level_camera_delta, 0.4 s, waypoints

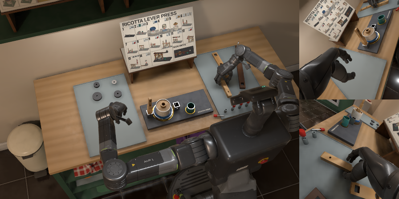R 465 1673 1130, 6 98 -20, -96 0 -30, 40, tips 15 19 125, 24 74 125, 6 74 125, -10 40 66, -22 39 60. L -130 1496 790, 0 100 0, -34 0 -94, 39, tips 15 -20 124, 24 -73 125, 6 -74 126, -10 -40 66, -22 -39 59. Base. Camera 1708, 1 86 51, 100 -1 0

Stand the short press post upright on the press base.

R499509500500500500501t500500500i500500500m500500500r500500500l500500500 L500500500t500500500i500501500m500501500r500500500l500500500 B500500500
